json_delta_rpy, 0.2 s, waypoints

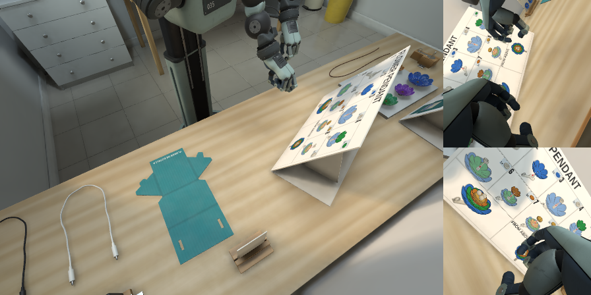R 460 -79 148, 1 0 -100, 100 -1 1, 18, tips 14 18 91, 14 61 91, 5 37 62, -9 34 55. L 378 79 146, 0 0 -100, -83 56 0, 13, tips 14 -20 91, 15 -54 92, 5 -37 62, -9 -34 56. Base. Camera 699 -592 608, -41 40 -82, 74 67 -5

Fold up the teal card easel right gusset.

{"right": {"position": {"x": -0.1, "y": -0.3, "z": 0.1}, "rotation": {"roll": 0.0, "pitch": 0.0, "yaw": 0.1}, "grip": 0.23, "thumb": {"thumb_x": 0.8, "thumb_y": -0.1, "thumb_z": -0.6}, "index": {"index_x": 0.0, "index_y": 0.3, "index_z": -0.2}, "middle": {"middle_x": -0.3, "middle_y": 0.1, "middle_z": 0.5}, "ring": {"ring_x": 0.0, "ring_y": 0.0, "ring_z": -0.6}}, "left": {"position": {"x": 0.3, "y": 0.2, "z": 0.2}, "rotation": {"roll": 0.0, "pitch": 0.0, "yaw": 0.1}, "grip": 0.09, "thumb": {"thumb_x": 0.0, "thumb_y": -4.0, "thumb_z": 0.0}, "index": {"index_x": 0.0, "index_y": 5.0, "index_z": 0.0}, "middle": {"middle_x": 0.0, "middle_y": 0.2, "middle_z": 0.5}, "ring": {"ring_x": 0.0, "ring_y": 0.0, "ring_z": -0.1}}}
